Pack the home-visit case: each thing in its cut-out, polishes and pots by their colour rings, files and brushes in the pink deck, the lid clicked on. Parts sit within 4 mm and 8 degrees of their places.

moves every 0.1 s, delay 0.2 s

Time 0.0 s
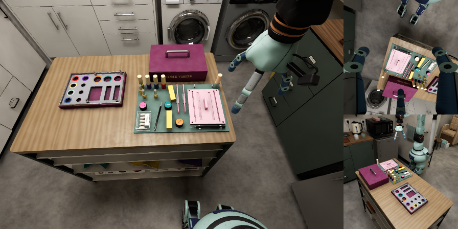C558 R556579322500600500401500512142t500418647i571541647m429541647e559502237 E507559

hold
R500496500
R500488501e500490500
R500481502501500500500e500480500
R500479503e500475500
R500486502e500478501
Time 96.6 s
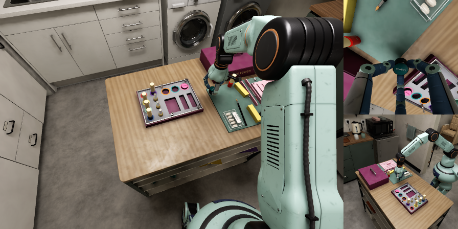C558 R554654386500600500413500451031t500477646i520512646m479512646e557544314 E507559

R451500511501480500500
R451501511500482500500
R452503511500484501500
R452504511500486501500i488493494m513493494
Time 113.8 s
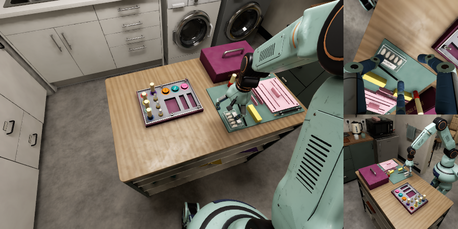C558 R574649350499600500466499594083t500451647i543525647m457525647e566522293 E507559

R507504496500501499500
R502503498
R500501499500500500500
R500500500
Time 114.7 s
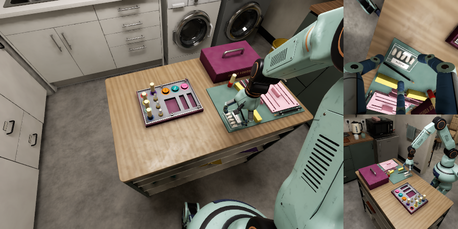C558 R579651348500600500471500596083t500451647i543525647m457525647e568523294 E507559

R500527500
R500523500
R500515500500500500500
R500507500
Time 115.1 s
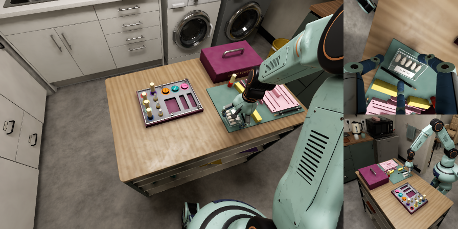C558 R579662348500600500471500596083t500451647i543525647m457525647e570529300 E507559

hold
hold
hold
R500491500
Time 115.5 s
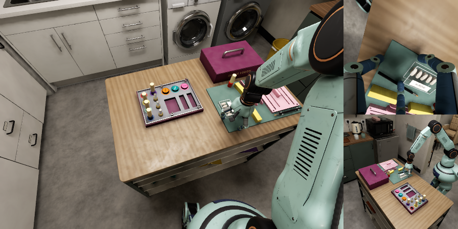C558 R579665348500600500471500596083t500451647i543525647m457525647e570530301 E507559

R500481500
R500473500
R500470500
R500478500
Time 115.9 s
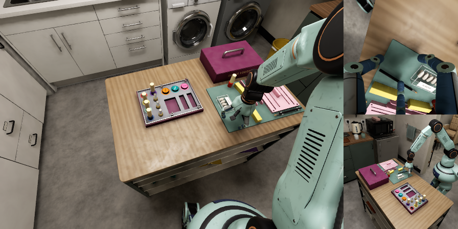C558 R579660348500600500471500596083t500451647i543525647m457525647e569527299 E507559

R500489500
R500495501
hold
hold
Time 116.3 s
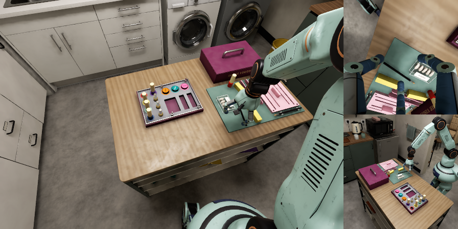C558 R579651348500600500471500596083t500451647i543525647m457525647e568522293 E507559

hold
hold
R499500508
R496500519
R493501532
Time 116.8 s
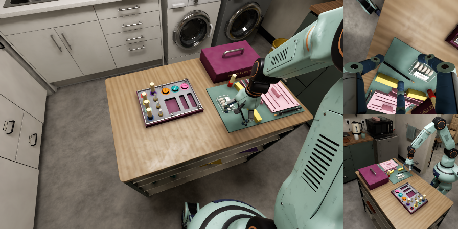C558 R579651349500600500471500596083t500451647i543525647m457525647e568523294 E507559

R492501540
R492501539
R493501532
R496501520
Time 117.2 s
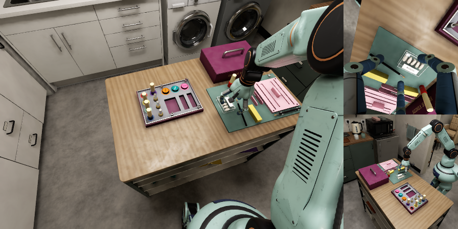C558 R575651365500600499471501596083t500451647i543525647m457525647e567530302 E507559

R498500511
hold
hold
R500500500
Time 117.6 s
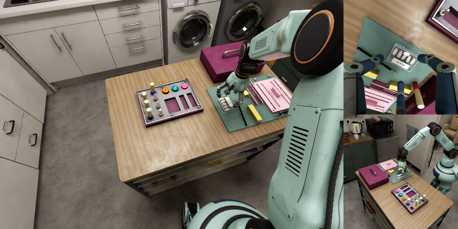C558 R574651371500600500471500596083t500451647i543525647m457525647e566533305 E507559

R500500500500501500500
hold
hold
R500508500
R500516500
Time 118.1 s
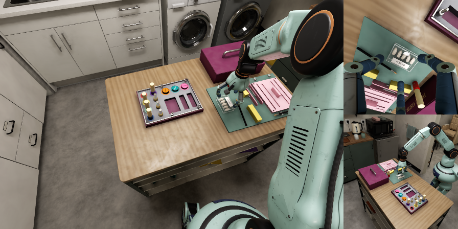C558 R574651371500600500472500596083t500451647i543525647m457525647e566533305 E507559

R500524500
R500527499
R500523499
R500515500
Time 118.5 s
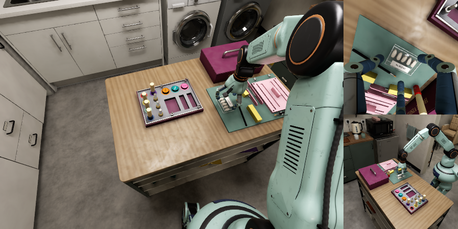C558 R574657371500600500472500596083t500451647i543525647m457525647e566536308 E507559

R500507500
hold
R500500500
hold
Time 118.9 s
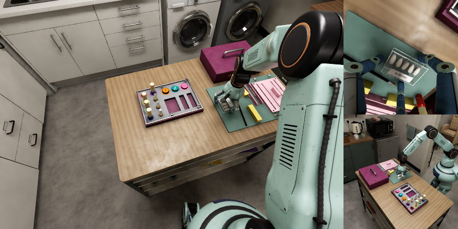C558 R574664371500600500472500596083t500451647i543525647m457525647e567540311 E507559

Rt500508500i494496500m506496500
hold
Ri494496500m506497500
Ri494497500m505497500
Ri495497500m505497500
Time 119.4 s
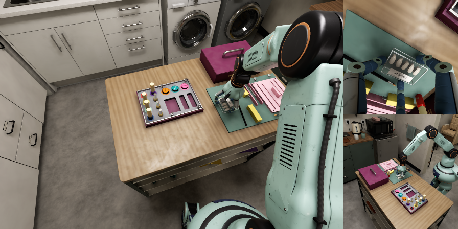C558 R574665371500600500472500596072t500457647i539522647m462522647e567540311 E507559

Rt500501500i494497499m505497500
Rt500502500i493497499m506497499
Rt500503500m507497499
Rt500504499i492498499m508498499
Rt500505499m508499499
Ri492499499
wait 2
R499492500
R496483500
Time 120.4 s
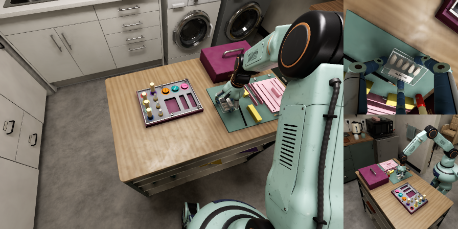C558 R574664371500600500472500596067t500459647i536521647m464521647e567540311 E507559

R484477500
R471476499
R460478499
R452484498500499500500
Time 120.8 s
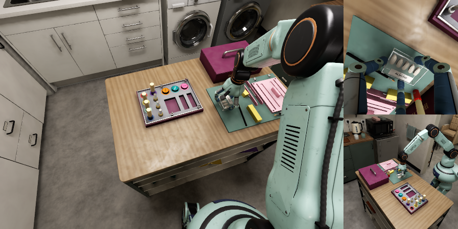C558 R569657371500600500472500596067t500459647i536521647m464521647e563535307 E507559

R450490498
R449493498
R449496498499499501500
R448498498
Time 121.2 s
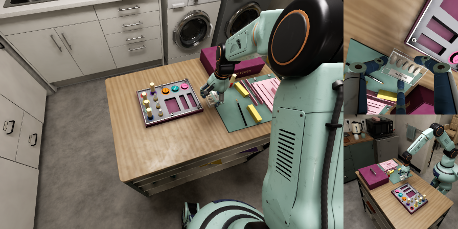C558 R549650370501600500471500596067t500459647i536521647m464521647e552532304 E507559

R448501499500499500500
R448504498500499500500
R450507498500499501500
R453511498500499501500
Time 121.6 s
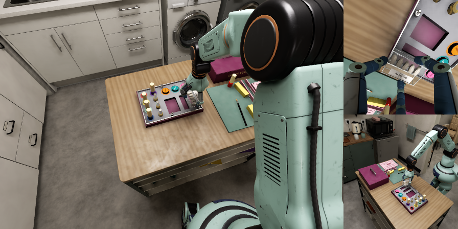C558 R528650369501600499470501595067t500459647i536521647m464521647e544533304 E507559

R464515499
R476518499
R489514500
R497508500
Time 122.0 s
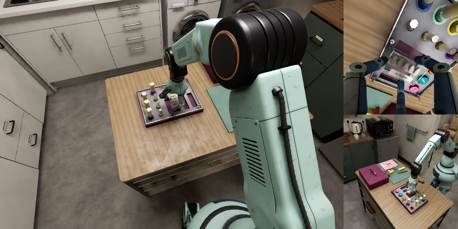C558 R508656368501600499469501595067t500460647i536521647m464521647e532540306 E507559

hold
R500501500
hold
hold
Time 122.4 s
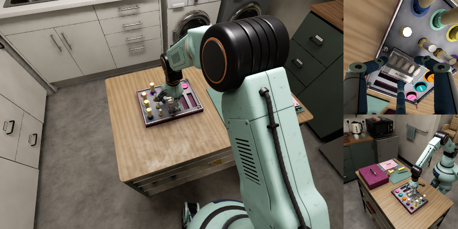C558 R506659368500600499469501595067t500460647i536521647m464521647e532541307 E507559

hold
R501501499
R501503499
R500504500500499500500
R500504500
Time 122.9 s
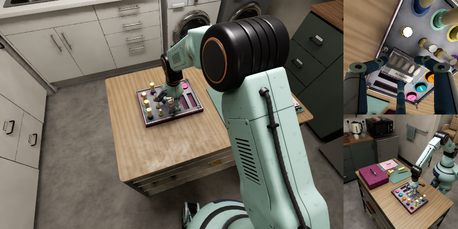C558 R506660368500600499469501595067t500460647i536521647m464521647e532541307 E507559

R500503500
R500503500
R500504500
R500505500
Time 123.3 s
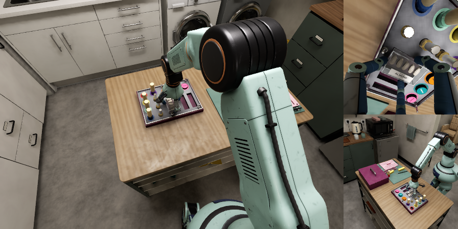C558 R506661368500600499468501595067t500460647i536521647m464521647e532542308 E507559

R500506499
R500506499
hold
hold
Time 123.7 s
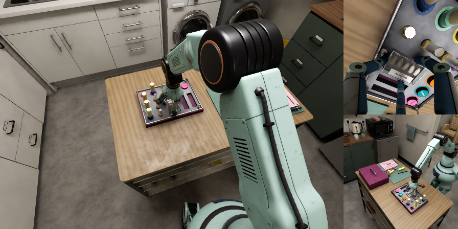C558 R506664367500600499468501595067t500459647i536521647m464521647e531543309 E507559

R500501501t500499500i495499499m505499499
Ri498499500m502500500
Ri501501500m499501500
R500500500t500498500i503502500m497502500
R500493500t500495500i504503500m495503500
R500486500t500492500i507504500m493504500
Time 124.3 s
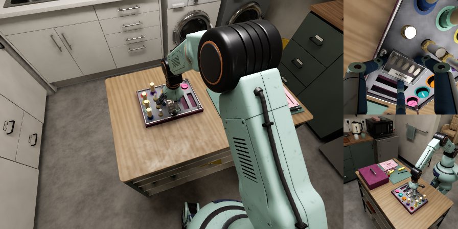C558 R506664368500600499468501595070t500458647i537522647m463522647e531543309 E507559

R500489500t500494500i505503500m495503500
hold
Ri501500499
Rm500500499
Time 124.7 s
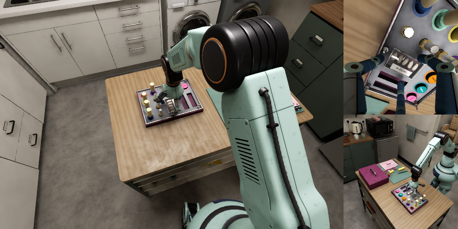C558 R506660368500600499468501595084t500451647i543525647m457525647e532541307 E507559

R501499500t500506500i495497500m505497500
R506495499t500512500i490494500m510494500
R514491498t500512500i490494500m510494500
R527490497500495500500t500511500i490494500m510494500
R538491496500489500500t500503499i496497499m504497499
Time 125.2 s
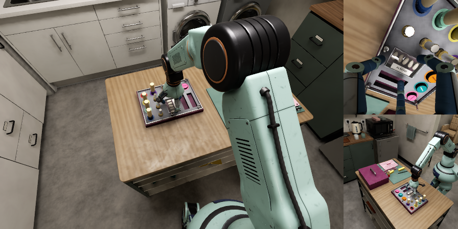C558 R508658367500600500468500595069t500459647i537522647m463522647e534539306 E507559

R546493495500484500500t500503500i497498500m504498500
R549494495500480499500t500503499i496498499m504498499
R551495495500477499500t500507499i492496498m508495498
R551496494500474499500t500501500i498499500m502499500
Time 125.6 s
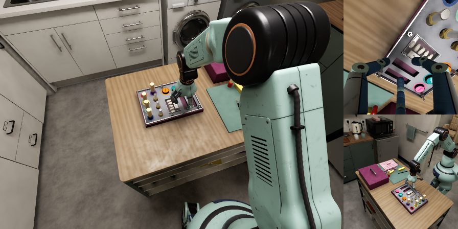C558 R525655366500600500450500587054t500465646i531517646m470517647e544533304 E507559

R550497494500472500500t500498501i501501501m499501501
R550497494499471500500t500497501m497502501
R551498495500470499500
R552498494500469499500
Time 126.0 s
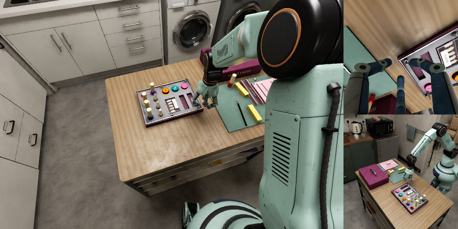C558 R547653363499600500420499560048t500467646i528516646m473516646e555529302 E507559

R551498494500470499500
R551499494500471499500
R551499495500473499500
R551499495500474499500
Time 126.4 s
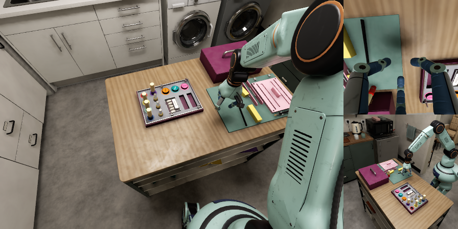C558 R570652361499600500402499519050t500467647i528517647m471517646e566528300 E507559

R550499494500477499500
R548500494500481499500
R540500496500487499500
R531500497500492499500
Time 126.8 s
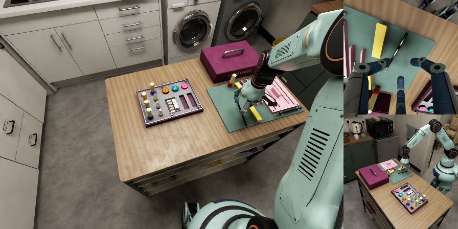C558 R592652358499600500402500482050t500467647i528517647m471517646e576529299 E507559

R519500498500496499500
R509500499
hold
R501500500500500500500
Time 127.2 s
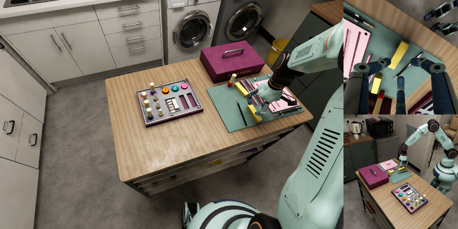C558 R604652357500600500404500471050t500467647i528517647m471517646e581530299 E507559

hold
hold
hold
R499507501
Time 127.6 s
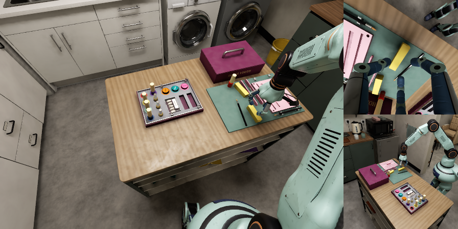C558 R605652357500600500404500471050t500467647i528517647m471517646e581530299 E507559

R499515501
R500521501
R500523500
R500520500500500500500
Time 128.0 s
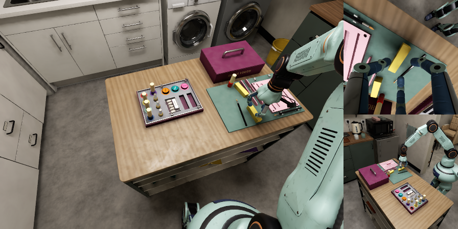C558 R605657358500600500404500471050t500467647i528517647m471517646e582533301 E507559

R500514499
R500506500
hold
R500500500
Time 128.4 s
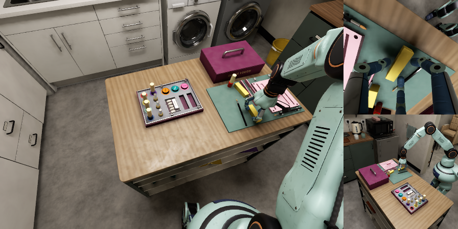C558 R605664357500600500404500471050t500467647i528517647m471517646e583537304 E507559

hold
Rt500504501i497498501m503498501
Rt500503502
Rt500504501
Rt500506500i496497500m504498500
Rt500507499i496497499m504497499
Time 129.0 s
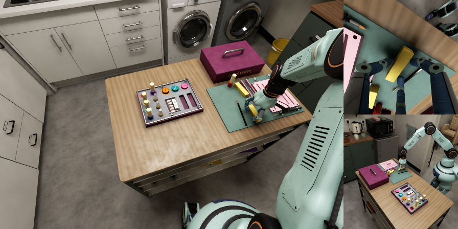C558 R605664358500600500404500471046t500469648i527516647m473516647e583537304 E507559

Rt500507499i495497499m505497499
Rt500507499i495497499m504497499
Rt500507499m504497500
Rt500508498i496496499
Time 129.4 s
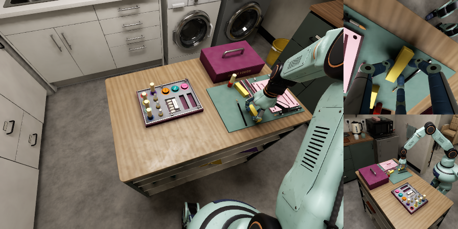C558 R605664358500600500404500471035t500475648i522514647m478514647e583537304 E507559

Rt500510497i497495499m503495500
Rt500511495i497493498m504494498
Rt500512495i497492498m504492498
Ri496492498
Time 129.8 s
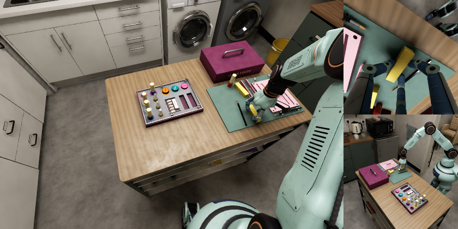C558 R605664358500600500404500471033t500477648i521514647m479514648e583537304 E507559

R499499500
R499492500
R497483501
R488473503
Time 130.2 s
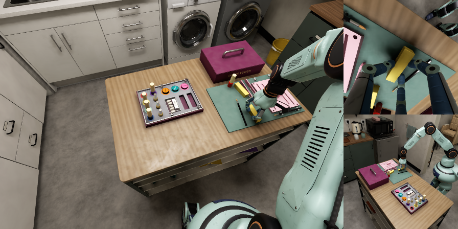C558 R605664358500600500404500471033t500478648i521514647m479514648e583537304 E507559

R477468505
R465471507
R457476509
R453482511
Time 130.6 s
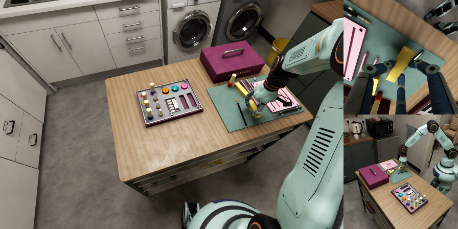C558 R597651359500600500404500471033t500478648i521514648m479514648e576529299 E507559

R450487511500499501500
R450491511
R450493511
R449497511
